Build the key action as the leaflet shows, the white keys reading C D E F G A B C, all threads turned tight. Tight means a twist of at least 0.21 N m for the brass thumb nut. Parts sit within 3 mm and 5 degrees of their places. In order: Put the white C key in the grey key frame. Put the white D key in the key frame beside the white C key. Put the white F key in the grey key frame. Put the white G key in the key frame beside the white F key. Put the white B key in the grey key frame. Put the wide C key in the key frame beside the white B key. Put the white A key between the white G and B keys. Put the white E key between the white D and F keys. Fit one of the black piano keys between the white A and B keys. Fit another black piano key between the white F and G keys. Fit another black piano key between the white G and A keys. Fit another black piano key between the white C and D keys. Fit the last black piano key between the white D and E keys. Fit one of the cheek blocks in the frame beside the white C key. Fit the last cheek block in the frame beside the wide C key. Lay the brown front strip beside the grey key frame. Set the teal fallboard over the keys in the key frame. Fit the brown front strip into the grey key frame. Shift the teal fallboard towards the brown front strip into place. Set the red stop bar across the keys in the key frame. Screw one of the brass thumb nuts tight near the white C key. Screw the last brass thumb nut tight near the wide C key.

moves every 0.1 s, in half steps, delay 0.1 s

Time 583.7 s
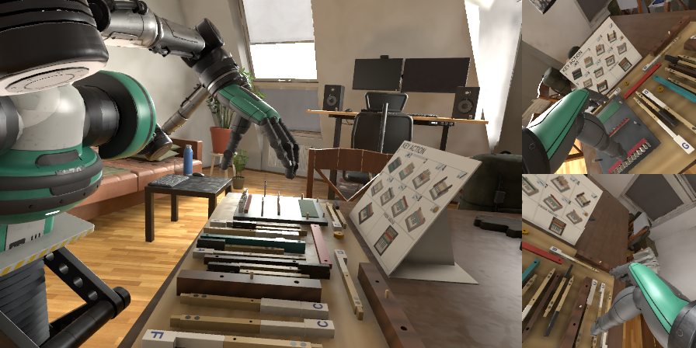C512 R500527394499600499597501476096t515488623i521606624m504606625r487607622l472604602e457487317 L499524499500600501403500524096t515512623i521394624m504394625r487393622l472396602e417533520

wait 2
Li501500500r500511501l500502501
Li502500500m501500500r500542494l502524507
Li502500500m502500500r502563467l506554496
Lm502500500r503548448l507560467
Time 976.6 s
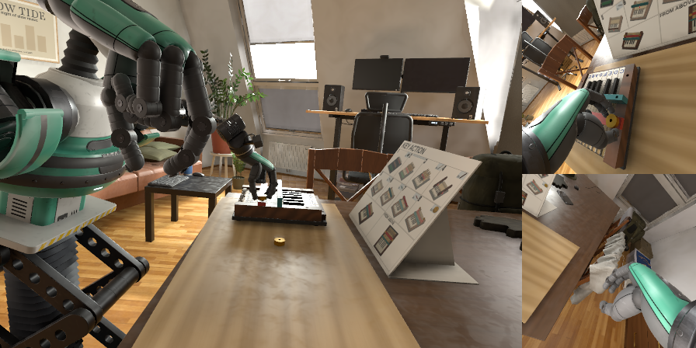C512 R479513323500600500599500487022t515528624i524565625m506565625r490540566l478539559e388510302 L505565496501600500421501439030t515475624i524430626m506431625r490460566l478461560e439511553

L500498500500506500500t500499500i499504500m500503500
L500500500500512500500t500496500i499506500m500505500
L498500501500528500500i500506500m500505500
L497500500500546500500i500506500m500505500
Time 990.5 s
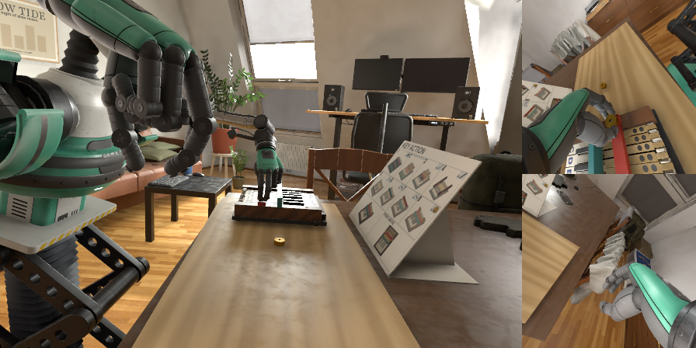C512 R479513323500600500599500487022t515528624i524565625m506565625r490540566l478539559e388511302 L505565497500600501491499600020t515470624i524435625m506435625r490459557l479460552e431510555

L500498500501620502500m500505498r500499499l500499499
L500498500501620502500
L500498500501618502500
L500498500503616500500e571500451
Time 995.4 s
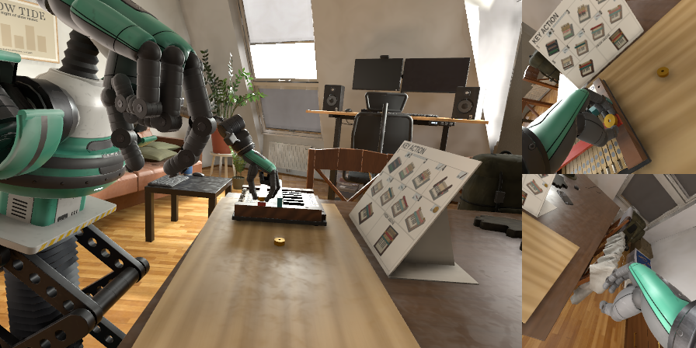C512 R479513323500600500599500487022t515528624i524565625m506565625r490540566l478539559e388511302 L505566496498600501402498519020t516470624i524435625m507434625r490460563l479461557e419507557

L501498502497594497500r500500497l500500498
L501498502499596498500r500500497l500500498
L501498502497598500500
L501498502497604500500t498490497i500504499r500499497l500499498
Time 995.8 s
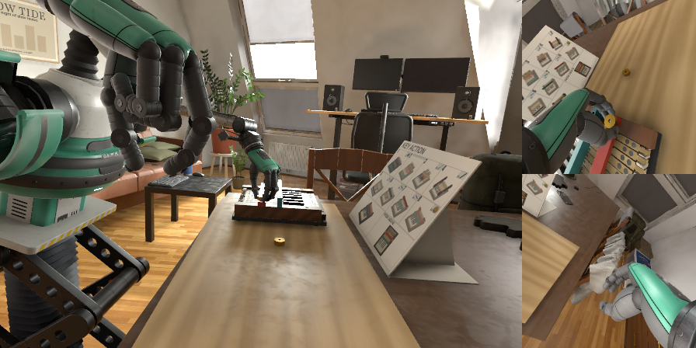C512 R479513323500600500599500487022t515528624i524565625m506565625r490540566l478539559e388511302 L505566497499600501434499575020t517470624i523436625m507435625r490460560l479460554e419507557

L500498500497612500500
L500498500500618500500
L500498500500620500500t495490497i499506498r499499499l500499499e601516467
L499498498500622500500
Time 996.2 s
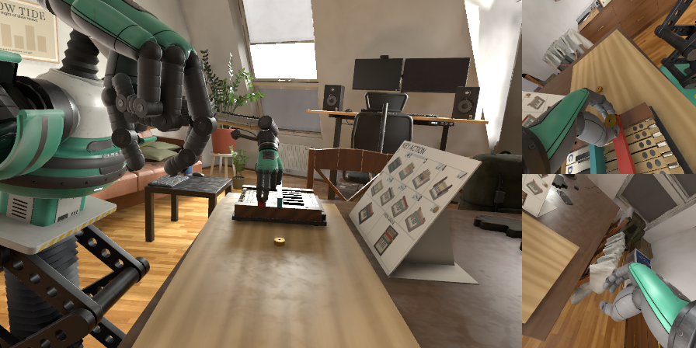C512 R479513323500600500599500487022t515528624i524565625m506565625r490540566l478539559e388511302 L505566497500600500503500600020t517470624i524435625m506436625r490459557l479459552e435511554

L497498500500622500500
L500498500500602500500i499504499r500499499
L503498497501572502500
L500500500500498500500t491491497r500499499l500500499
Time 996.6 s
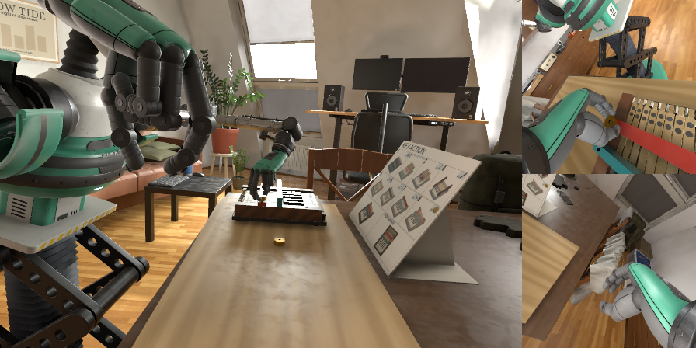C512 R479513323500600500599500487022t515528624i524565625m506565625r490540566l478539559e388511302 L505565497500600499573501568019t520470624i524437625m506436625r490458557l478458551e452514546

hold
hold
hold
hold
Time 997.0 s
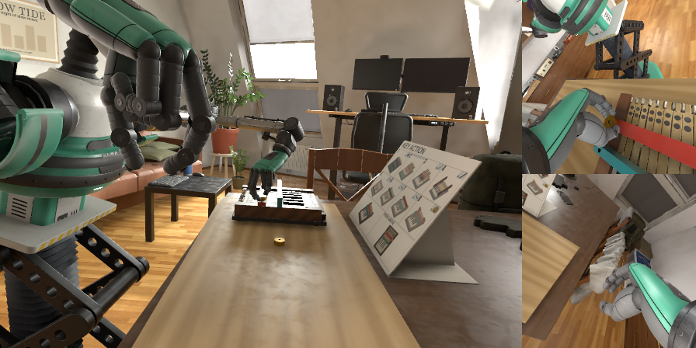C512 R479513323500600500599500487022t515528624i524565625m506565625r490540566l478539559e388511302 L505565497500600499572501569019t518470624i523437625m506435625r490457556l478458551e452514546

L503498497502496499500t493492498i500502500
L503498497502490499500t497496499i500501500m500502499
L503498497502476499500t500501500i500500499m500499500
L503498497502462499500i500499500
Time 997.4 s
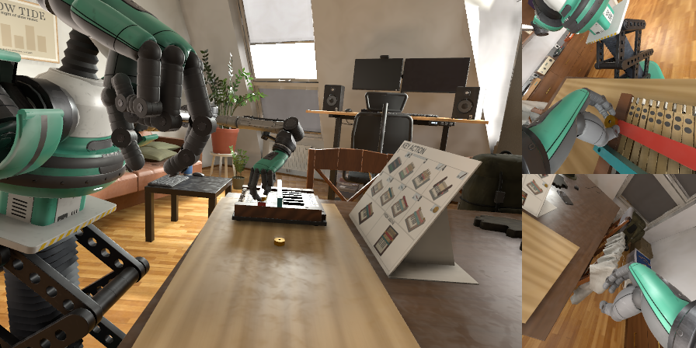C512 R479513323500600500599500487022t515528624i524565625m506565625r490540566l478539559e388511302 L505565497499600499570501571020t518470624i524436625m506435625r490457556l478458551e452514547

L503498497502440499500t499502500i500498500m500498500
L502500499502422499500t499502500i500498500m500497500
L498500501502410499500t499502500i500498500
L498498501500408500500
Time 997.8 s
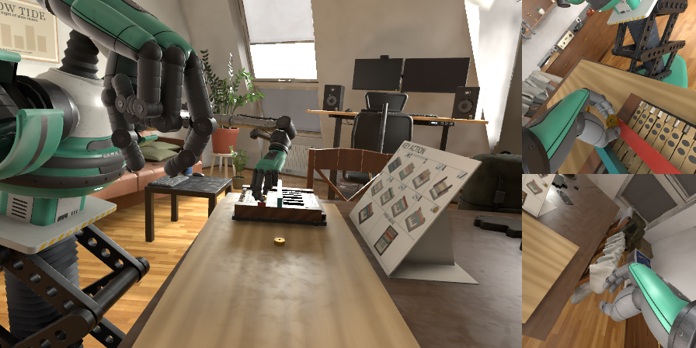C512 R479513323500600500599500487022t515528624i524565625m506565625r490540566l478539559e388511302 L506565496500600500539500592025t519473624i524434625m506432625r490457556l478458551e444513551

L497498500500418500500
L497500500499434498500t499501500i500499500m500499500r500501502l500501501
L498500501499460498500t498501500
Ll500500501
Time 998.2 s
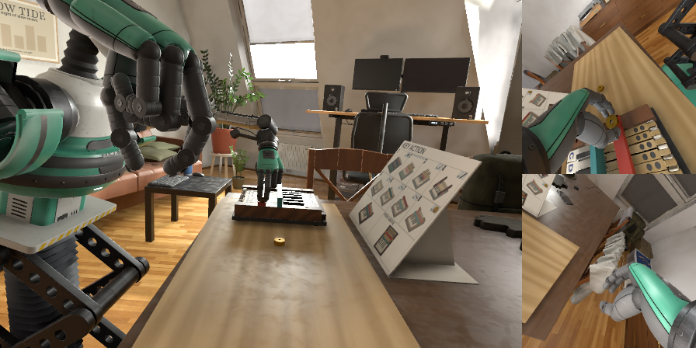C512 R479513323500600500599500487022t515528624i524565625m506565625r490540566l478539559e388511302 L505565496500600501484499599028t518475624i524433625m506431625r490458556l478459551e431510555

Li500499500r500503504l501501505
Lt499501500r500501506l501501504
hold
L499500498500506500500t499495500i500503501m500505500r500500505l501501504
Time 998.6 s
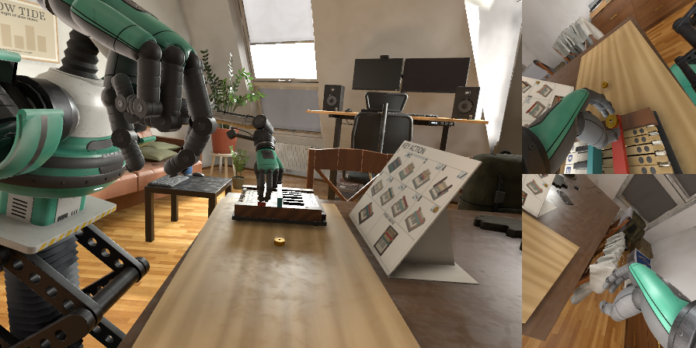C512 R479513323500600500599500487022t515528624i524565625m506565625r490540566l478539559e388511302 L505565497500600500477500597029t516475624i524432625m506430625r490460561l478460555e428509556

L500500500500514500500t499495500
L500500500500524500500t499495500i500505500m500505500r500500502
L500500500500534500500t499501500i500506500m500505500l500500501
L500500500500542500500i500506500m500501500
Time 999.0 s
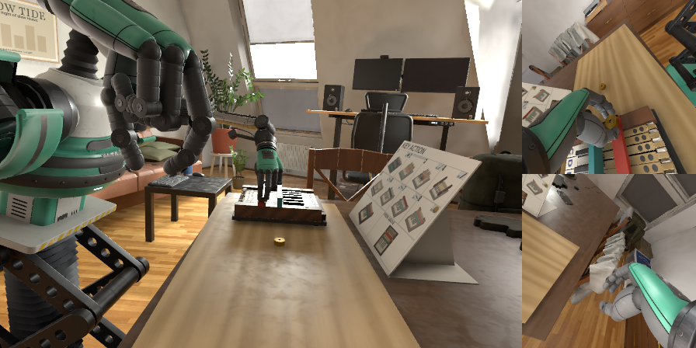C512 R479513323500600500599500487022t515528624i524565625m506565625r490540566l478539559e388511302 L505565497500600500486500599023t516473625i524435626m506435626r490460566l479461559e430510555

L500500503500544500500t500488497i499505498m500504498r500500499
L498500504500544500500t502476493i498510496m499509496r500500497l501499498
L500500503500544500500t503470489i497515494m499513494
L498500501500546500500t502471489i497517494m500514494r500500497l501500497e538504486
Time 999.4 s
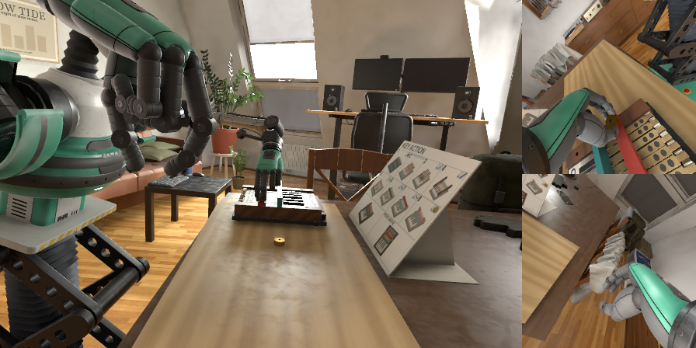C512 R479513323500600500599500487022t515528624i524565625m506565625r490540566l478539559e388511302 L505565497501600500515500599019t516471624i524436626m506437625r490460565l479461559e437512553

L499498498500546500500t501473489r500500497l500500498
L497498500501544502500r500500497l500500498
L496498501501544502500t497473489r500500497l500500498
L496498501503540500500
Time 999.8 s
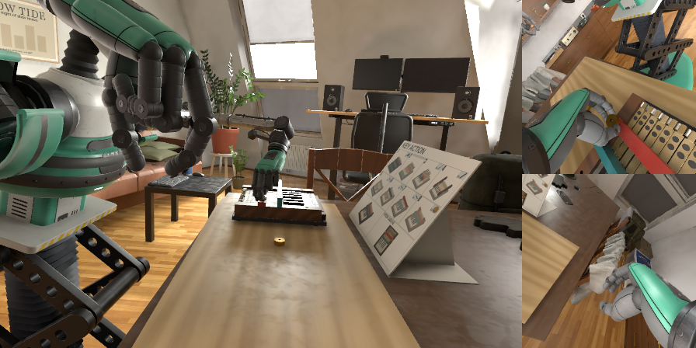C512 R479513323500600500599500487022t515528624i524565625m506565625r490540566l478539559e388510302 L506565496500600499544500590017t520469624i524436626m506439625r490460561l479461555e445513550

L497498503502530499500t494473489r500499497l500499498
L495498504500520500500
L495498504500516500500
L495498504501516502500t492473489r500499498l500499498
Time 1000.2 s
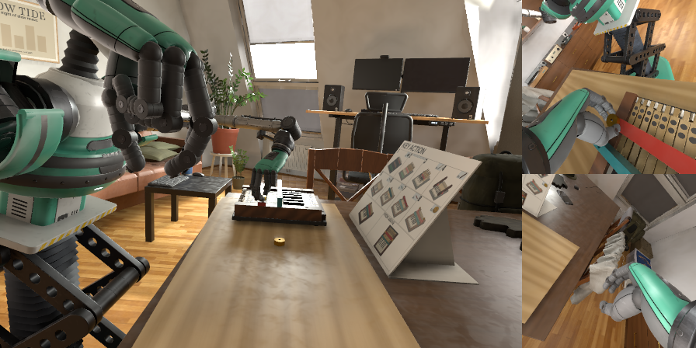C512 R479513323500600500599500487022t515528624i524565625m506565625r490540566l478539559e388510302 L506565496501600500562500578017t521469624i524436626m505439625r490459558l478460553e450514548

L498498501500500500500
hold
Lt491473489m500511495r499498499
hold
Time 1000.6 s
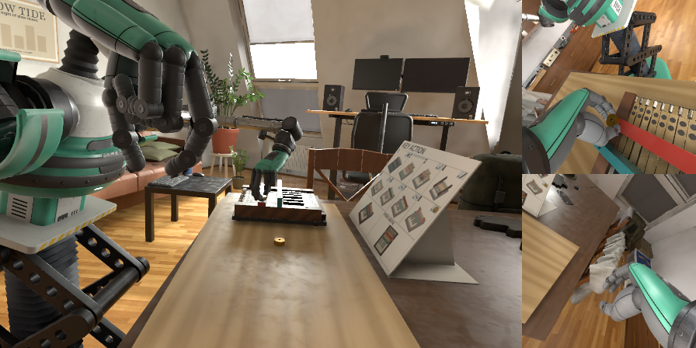C512 R479513323500600500599500487022t515528624i524565625m506565625r490540566l478539559e388510302 L506565496501600499564500577017t520469624i524436626m506439625r490458556l478459551e450514547

hold
Lt493474489i498516494
Lt495487496i499508498m501505498
Lt500501500i499500500m501500500
Li499499500m500499500
Lt499501500i500499500m500498500
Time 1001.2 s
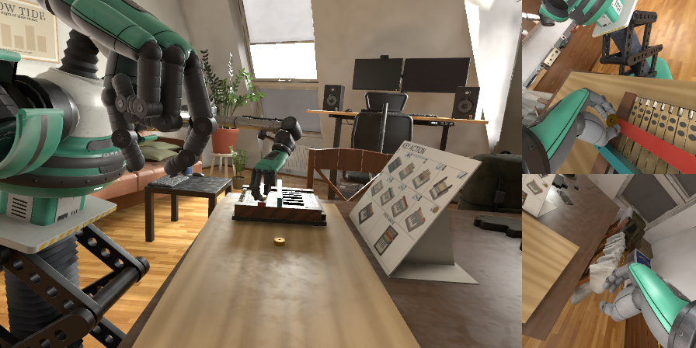C512 R479513323500600500599500487022t515528624i524565625m506565625r490540566l478539559e388510302 L506565496501600499564500577019t520470624i524435626m505438625r490457556l478459551e450514547

Lt499501500i500498500m500498500
Lt499503500i500497500m500497500
Lt497507500i500495500m500493500r500501502l501502502
Lt497505500m501492500r500502506l501502505
